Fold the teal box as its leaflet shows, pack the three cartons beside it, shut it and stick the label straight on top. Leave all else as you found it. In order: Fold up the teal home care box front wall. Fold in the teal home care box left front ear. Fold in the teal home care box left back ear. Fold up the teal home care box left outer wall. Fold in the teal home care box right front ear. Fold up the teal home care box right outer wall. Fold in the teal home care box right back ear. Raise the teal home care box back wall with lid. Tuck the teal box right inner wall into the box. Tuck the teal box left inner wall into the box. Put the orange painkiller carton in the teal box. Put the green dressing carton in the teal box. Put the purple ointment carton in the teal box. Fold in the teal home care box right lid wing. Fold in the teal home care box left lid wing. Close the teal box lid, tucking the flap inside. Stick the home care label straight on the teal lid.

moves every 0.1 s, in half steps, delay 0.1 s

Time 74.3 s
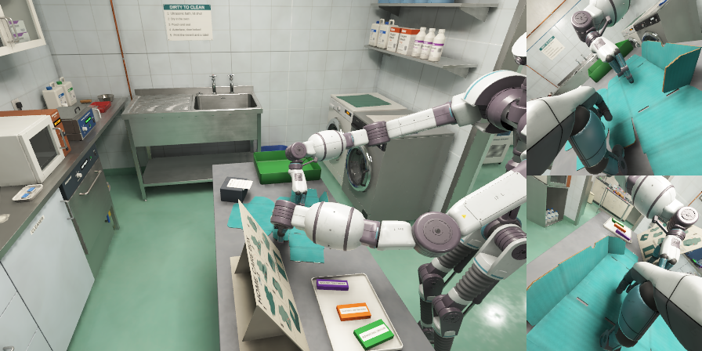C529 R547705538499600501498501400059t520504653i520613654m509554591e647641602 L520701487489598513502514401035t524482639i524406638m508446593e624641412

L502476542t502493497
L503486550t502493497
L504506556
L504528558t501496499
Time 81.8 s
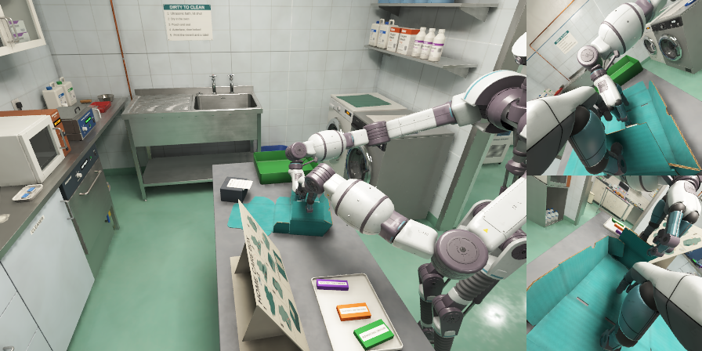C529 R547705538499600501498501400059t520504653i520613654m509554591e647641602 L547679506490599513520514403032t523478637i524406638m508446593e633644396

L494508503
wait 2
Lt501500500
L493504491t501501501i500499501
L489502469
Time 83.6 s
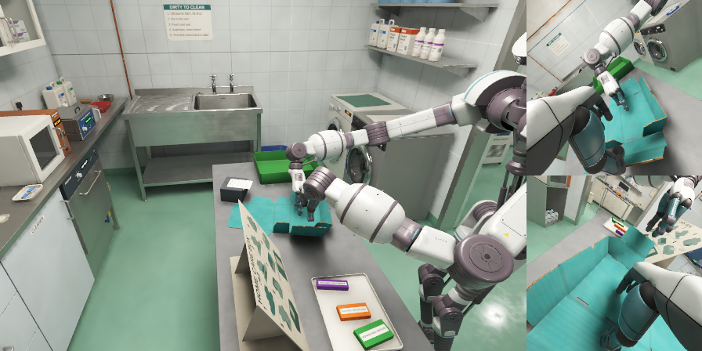C529 R547705539500600501498501400058t519505653i520613654m509554592e647641603 L547671487495600506506507400037t523481642i523402643m508446593e630636390

R505492509t502497500i501499500 L523528592485526492500t499501502
R510476517t502498500i502498500 L519566564491516495500e483510561
R518454524t501501500i501498500 L518598540496508499500t499501501i499499501
R523438533t500506500i500496500m500500499e516472544 L516614526
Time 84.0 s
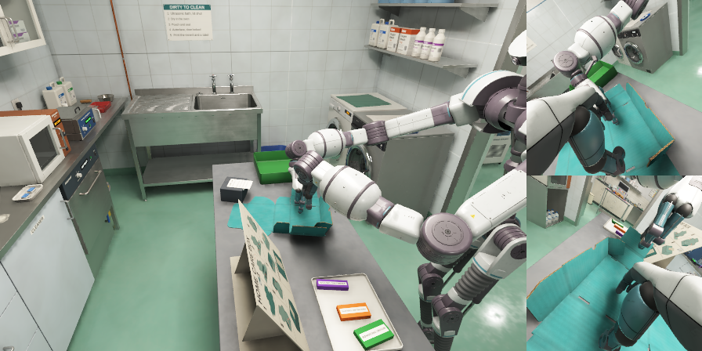C529 R548701542500600501498501400061t522502653i522612655m509554593e649639608 L551680504499600497490497401039t522483644i523402645m508446593e625637404

R530434542t500501500i500498500m500501500 L510610517
R541436547498502498500t500501500i500498500m500501500 L506588511
R561456548494508499500t500505500i500494500m500500498 L505568505
R583482543490514499500t500501500i500498500m500499500 L504558501
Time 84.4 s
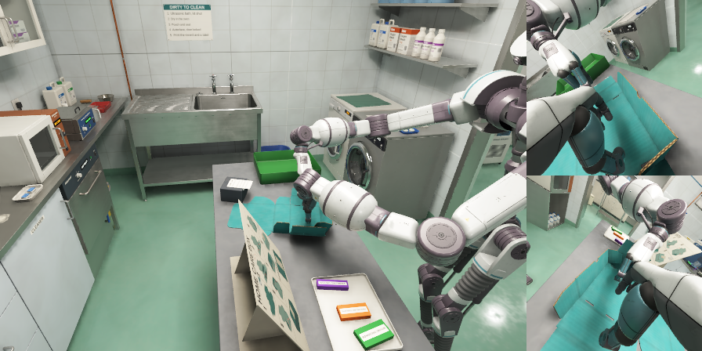C529 R554687549499600500497500400057t522505653i522610655m509555593e654634617 L553698508499600497489496401040t522483644i522400646m508446593e627644408

R598504538488516500500t500505500i500495500m500499499 L504554499
R604512535488518500500t500499500i500501500m500500501e613506581 L504550499
R604516532486518498500t500502500e614498577 L502540498i500500501
R595520529486518498500i500501500
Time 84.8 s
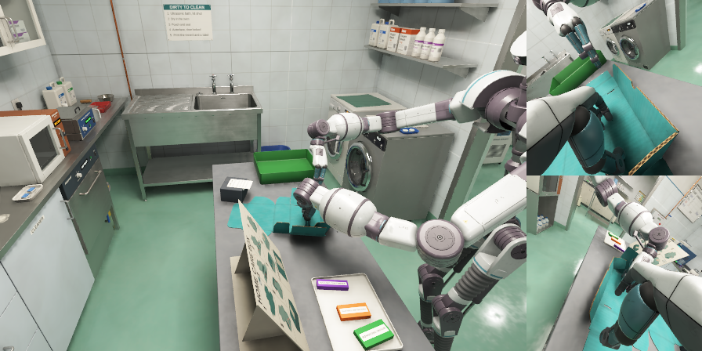C529 R577684558496600492484492402051t522508653i522606655m509554592e682635639 L553706508499600498490498401039t522483644i522402644m508446593e629647410

R576520525490516497500t499500500i500499500 L501538496i499498503
R553512519492510499500t500504500i500495500m500500499 L501538496495500497500t501500501
R530508512494506499500t500501500i500499500m500500501 Li499497503
Rt500503500i500498500m500499500 Lt501499501i499496503
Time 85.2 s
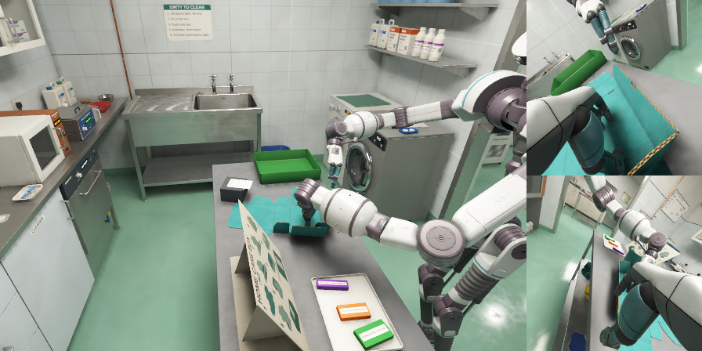C529 R593686563495599486474485405049t521510653i522604655m509554592e698633648 L553706509499600499490499401039t521484644i522403645m508446593e629648410

R496502501t500499500i500502500m500500501
Li499495503
Rt500499500
Li499494504
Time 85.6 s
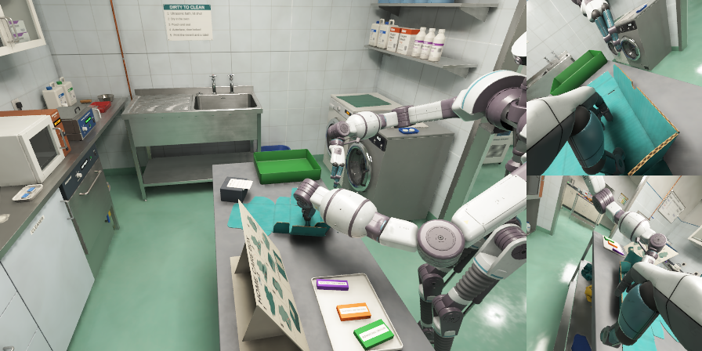C529 R594686563496599485473484405049t522510653i522605655m509554593e698633648 L553706509499600499490499401039t521484644i522403645m508446593e629648410

hold
R490502501 Li499493504
R488504504 Lt502498501
Li499492503
R492502501 Li499491503
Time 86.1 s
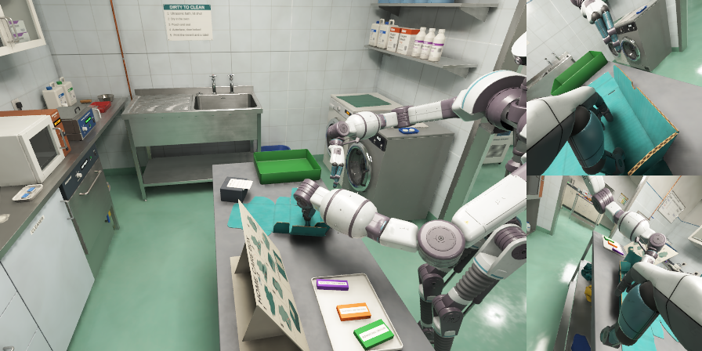C529 R593687563496599485473484405049t522510653i522605655m509554593e698633648 L553706508499600500490500401038t522483645i522403646m508446593e629648410

hold
Li499491503
R494512501 L501540496i498490503
R490530499500498500500 L501536496
R482552499500494500500 L501534496i498490502
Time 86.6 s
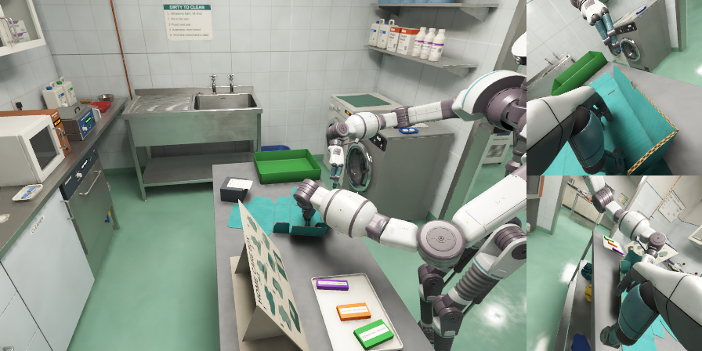C529 R593688563496599485473484405049t522510653i522605655m509554593e698634647 L553706508499600500489500401038t522482645i522403646m508446593e629648410

R471566498500492500500 Li498490502
R458562500498488500500 Li498489502
R444540504498484500500
R432518508498486500500e435512459 Lt503501500
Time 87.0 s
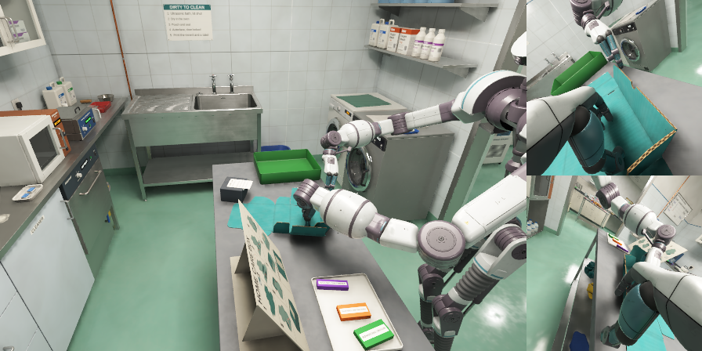C529 R585701563497598483483483403049t522510653i522605655m509554593e689642639 L553706508500600500489500401037t522481645i522402647m508446593e629648409

R428506506500492500500e436502463 Li499489501
R429500498500496500500 Lt503502500
R437494483i499500500
R445490466 Lt501503501
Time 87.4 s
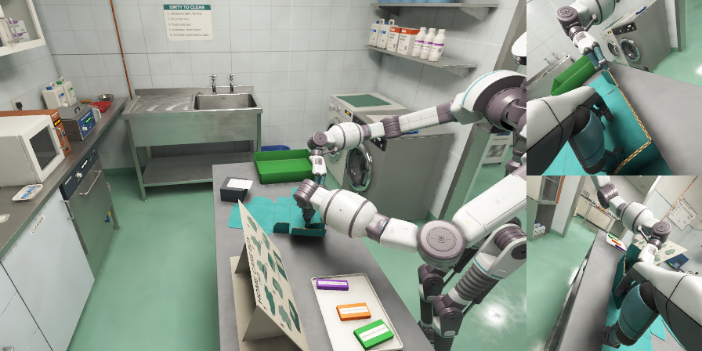C529 R571700562498598482487482403049t522510653i522604655m509554593e676643631 L553706508500600499489499401038t523482645i522401646m508446593e629648410

R459490451
R479496440 Li498489502
R501502437
R516508443i500503500 Lt501503500
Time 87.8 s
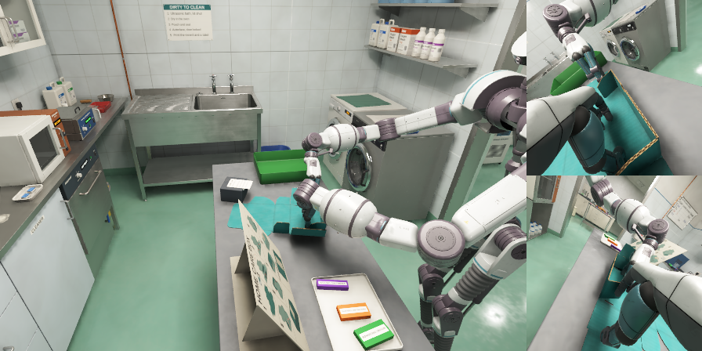C529 R566698552498598482487482402049t521510653i521604655m509554593e670644626 L553706508500600499489499401038t523482645i522401646m508446593e629647410

R520516457e508508501 Lt501504500
R509516477t500501500i500501500
R482504505t500504500i501496500m500500499
R462492528t500509500i501490500m500500496 Lt500503501
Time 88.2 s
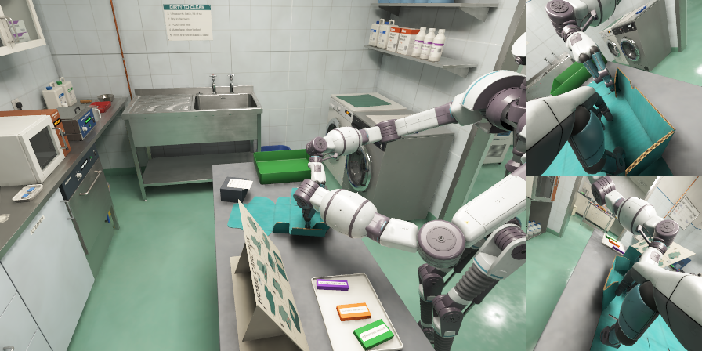C529 R568699544497598483487482402048t522511653i521605655m509554593e670646624 L553706508499600499489499401039t523483644i522401646m508446593e629648410

R449484538t501516499i502483499
R447472542i501486498m500500496
R455456541t501514498i502487497m500500496 Lt499503501i498489503
R464446546502506500500t500507499i501495498m500500496
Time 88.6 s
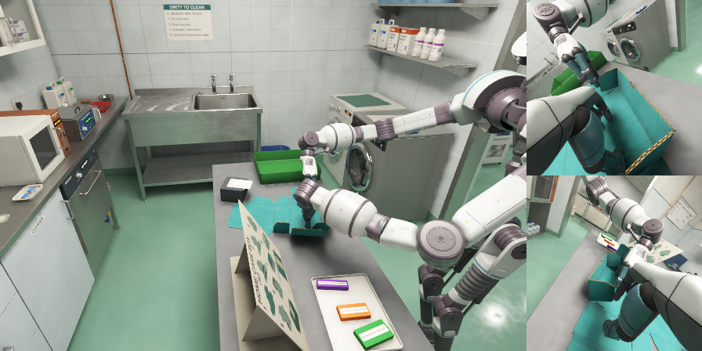C529 R559694552497598482487482402026t522525653i523589653m509554589e665643622 L553706508500600499489499401039t523483645i522401646m508446593e629648410

R469450553504518501500t499486499i498514496m500500505 Lt499503500i498488503
R472466557505526503500t500487493i499513492e517474536
R475488554505528505500t500489493 L502534500i498488502
R482516555505526505500i501501492
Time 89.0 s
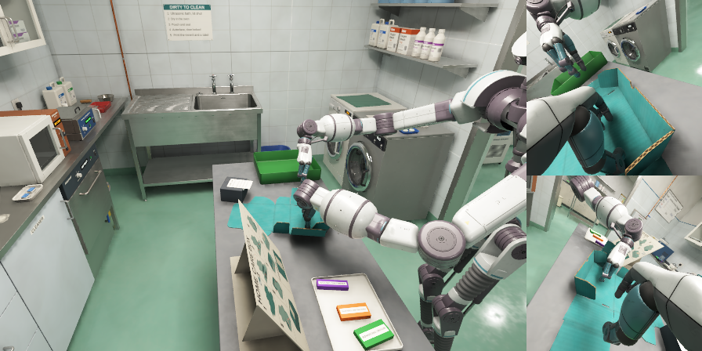C529 R553684563493599486474484405036t522519649i522596647m509554592e665637627 L553706508500600500490500401040t522484645i522401646m508446593e630648410

R490548558503522506500t500500495i501499495 Lt499501500
R500572557503514504500t501504491i501498494
R507580548t500505497i500497500m500500499 Lt499500500
R504572530500502500500t500501498i500499499m500499500
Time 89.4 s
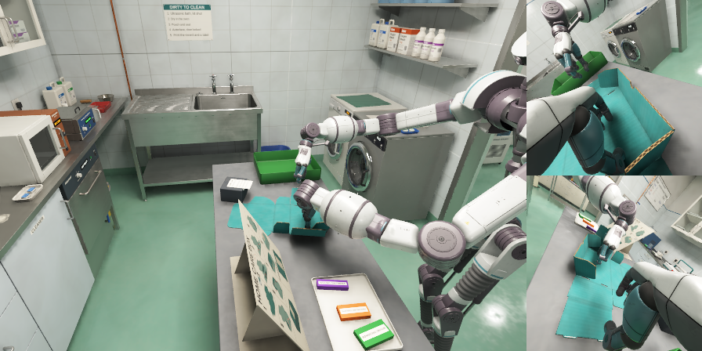C529 R553696576488599489461486409033t523521639i524595639m509554593e673640631 L553706508500600500490500401040t522484645i522401646m508446593e630648409

R500562512t501501497i500500499m500500501
R497550505t501500497m500500501e501510492 Lt499499500
R496544503t501500497
R496536503t500500499
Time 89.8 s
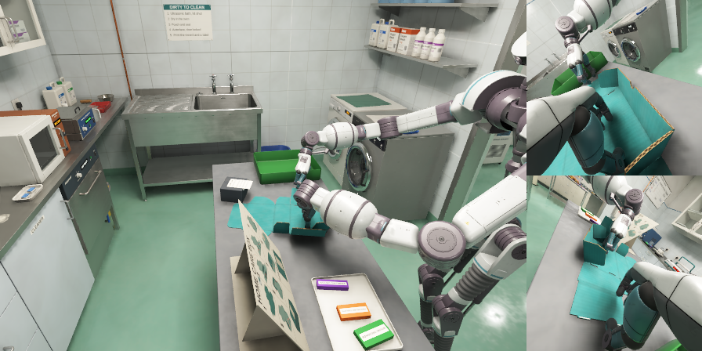C529 R553706578488599489461485409032t524522637i524594638m509554593e674643630 L553706508500600500490500401040t522484644i522401646m508446593e630648409

Lt500499499
R496508501
hold
Lt501500501
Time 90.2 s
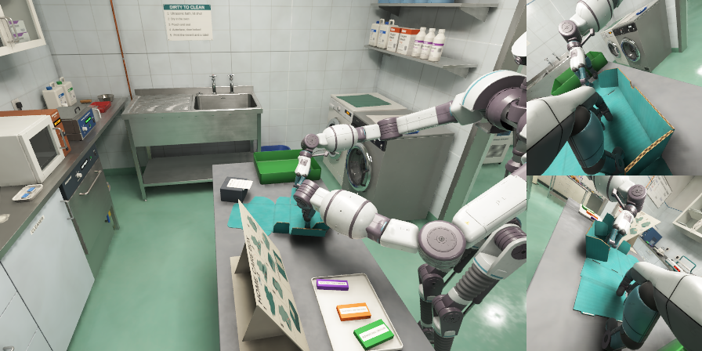C529 R553709577488599489461486409032t524522637i524595638m509554593e674644629 L553706508500600500490500401039t522483644i522401646m508446593e630648409

R496506501500500500500
hold
R496508503 Lt500501501
R496510503
Li498488501
hold
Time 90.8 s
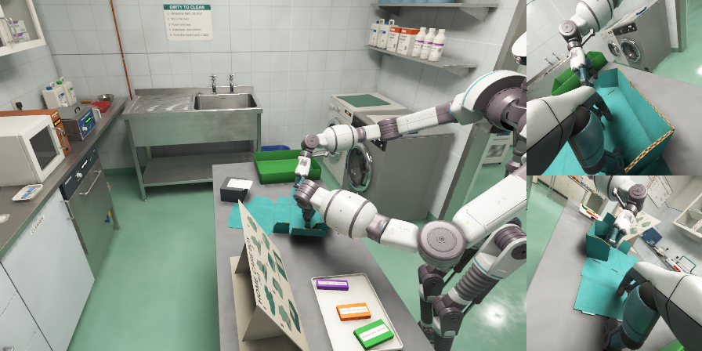C529 R553709578488599489461486409032t523522636i524595638m509554593e674644628 L553706508500600500490500401039t522482645i522401646m508446593e630648409

Lt501502500
hold
Rt500499501
R497508494 Lt501502501
R498508488 Li498488502
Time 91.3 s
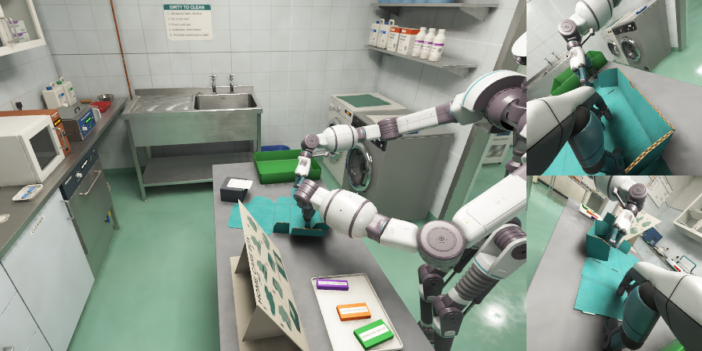C529 R553709578488599490461486409032t523522636i524595638m509554593e674644628 L553706508500600499490499401039t522483644i522401646m508446593e630648410

R500510484t501499501
R502510484
Li498488503
hold
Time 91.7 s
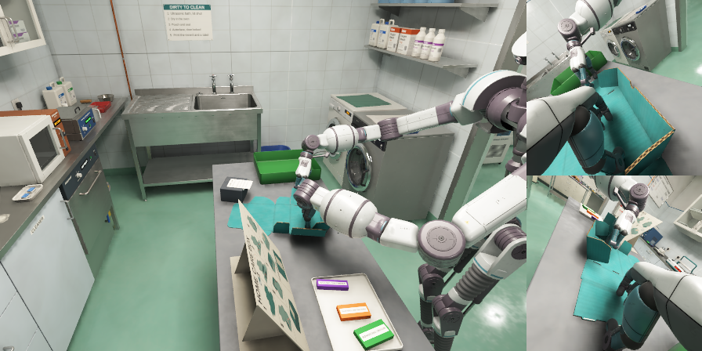C529 R554709575488599490461486409033t522521637i524595638m509554593e674644628 L553706508499600499490499401039t522483645i522401646m508446593e629648410

R497510494t504500500 Lt501502501i498488503
hold
Rt504501500
Rt505501500
hold
R499510490t505501500 Li498487502
R498510488
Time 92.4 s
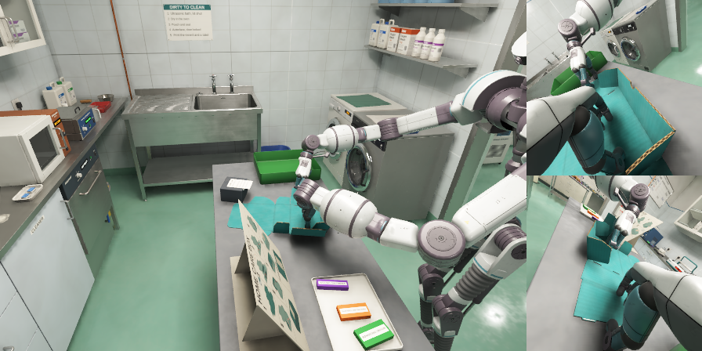C529 R554709575488599490461486409033t522521637i524595638m509554593e674644628 L553706508500600499490499401039t522483645i522402646m508446593e629648410

Rt506502500 Lt501502500
Li498486502
hold
Rt507503499
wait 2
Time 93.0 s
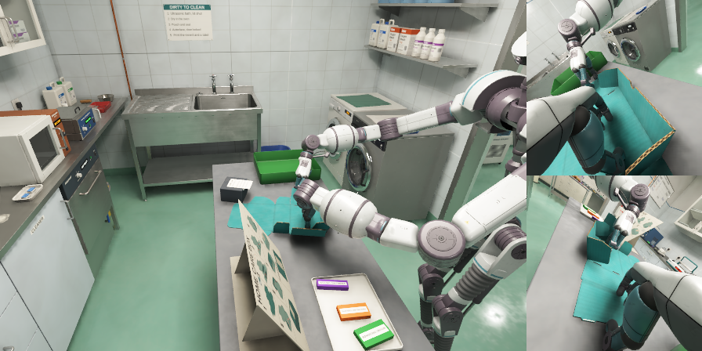C529 R554709575488599490462486409034t522521637i524595638m509554593e674644628 L553706508500600500489500401039t522483645i522402646m508446593e630648410

R499502490
R499492492t507504499 Li498485502
R499484492
R499480490t507504498
R500480486t507504498
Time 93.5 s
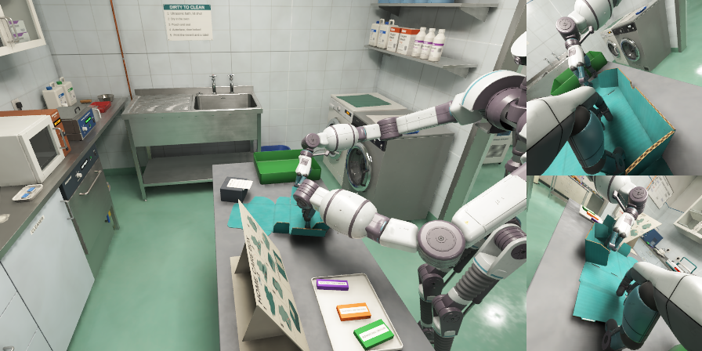C529 R554706575488599490462486409034t523521637i524595638m509554593e674644629 L553706508500600500489500401039t522483645i522401646m508446593e630648409

R500482484
R499484482
R499484482
R497480480t506504499
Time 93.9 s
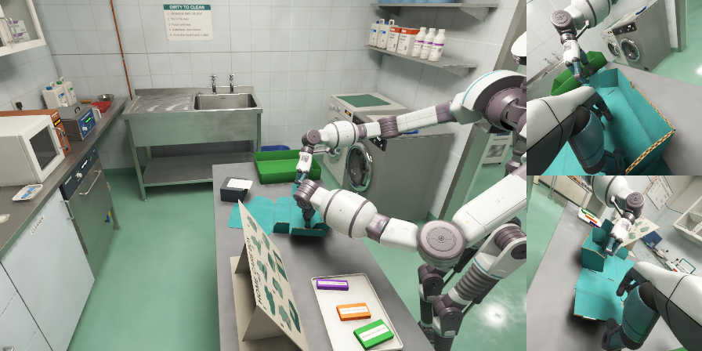C529 R554700573488599490462486409032t525522636i524595638m509554593e674642630 L553706508500600500489500401039t522483645i522401646m508446593e630648410

R497476480
R497474480e497486508 Li498485501
R497474480t502503500 Lt501501501
R497472478
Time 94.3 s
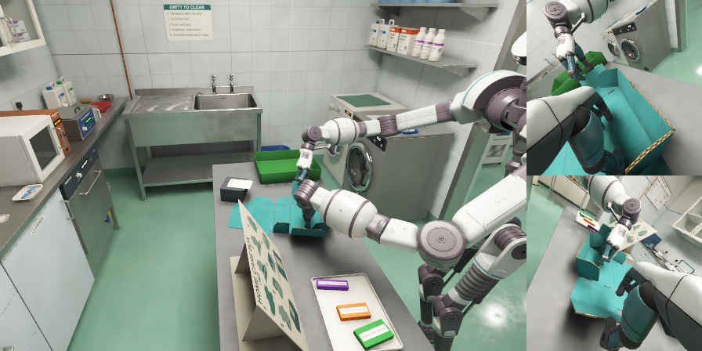C529 R553694569488599490461486409031t527523636i524595638m509554593e673640631 L553706508500600500489500401039t522483645i522401646m508446593e630648409

R496468472t501502500
R493464467t500501500
R492464459 Li498486502
R491466453t499500500 Lt500503500
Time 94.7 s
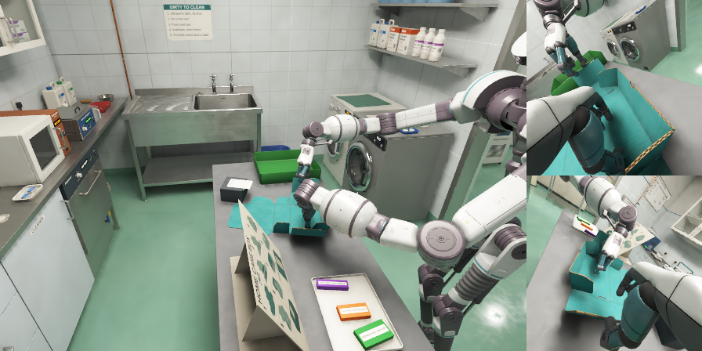C529 R553685563488599490461486409031t527523636i524595638m509554593e671637631 L553706508499600499489499401039t522482645i522400646m508446593e629648409

R491470449t498501500
R490478447
R490486445t498500501
R490498443
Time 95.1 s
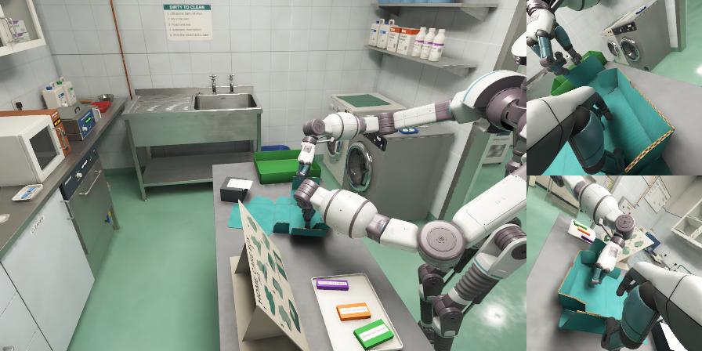C529 R552678550488599489461486409032t525523636i524595638m509554593e666636627 L553706508500600499489499401040t522483645i522400646m508446593e629648409

R487508439t499500501e476504477 Li498487502
R488514433
R488512431
R489516439
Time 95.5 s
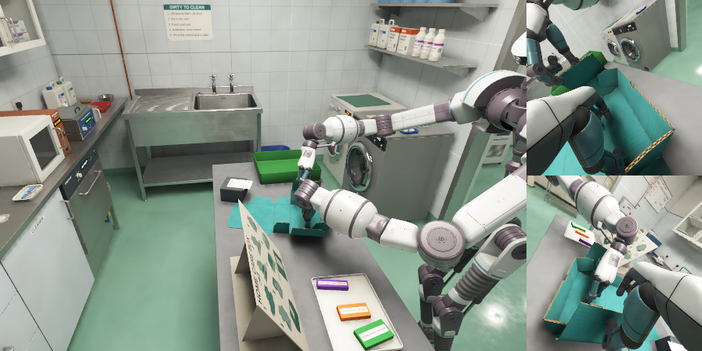C529 R550679535488599489461486409032t523522637i524595638m509554593e660638621 L553706508500600499490499401040t522483645i522400646m508446593e629648409

R489516455
R493512477t500500499
R495508495
R496506501500500500500
